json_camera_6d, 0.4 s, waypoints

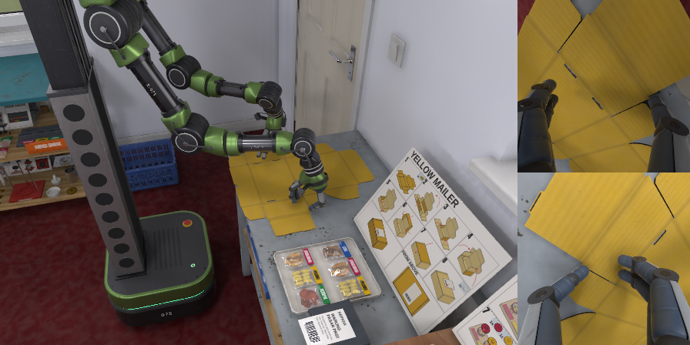R 149 98 1381, -19 67 72, -83 -50 25, 41, tips 0 -30 145, 12 28 147, -12 28 147. L 49 -90 1600, -11 89 43, 51 -32 79, 126, tips 0 75 145, 12 -74 146, -12 -74 146. Base. Camera 977, -3 -77 -63
{"right": {"position": [0.149, 0.098, 1.381], "rotation": [-0.526, 0.547, -0.651, -0.828, -0.503, 0.246], "gripper": 0.041, "thumb": [0.000, -0.030, 0.145], "index": [0.012, 0.028, 0.147], "middle": [-0.012, 0.028, 0.147]}, "left": {"position": [0.049, -0.090, 1.600], "rotation": [-0.850, -0.311, 0.425, 0.515, -0.322, 0.794], "gripper": 0.126, "thumb": [0.000, 0.075, 0.145], "index": [0.012, -0.074, 0.146], "middle": [-0.012, -0.074, 0.146]}, "base": [0.000, 0.000, 0.000]}

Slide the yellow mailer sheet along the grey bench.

{"right": {"position": [0.091, 0.072, 1.425], "rotation": [-0.533, 0.543, -0.649, -0.819, -0.524, 0.233], "gripper": 0.041, "thumb": [0.000, -0.030, 0.146], "index": [0.012, 0.028, 0.147], "middle": [-0.012, 0.028, 0.147]}, "left": {"position": [-0.006, -0.118, 1.640], "rotation": [-0.846, -0.323, 0.425, 0.520, -0.316, 0.794], "gripper": 0.126, "thumb": [0.000, 0.075, 0.145], "index": [0.012, -0.074, 0.146], "middle": [-0.012, -0.074, 0.146]}, "base": [0.000, 0.000, 0.000]}
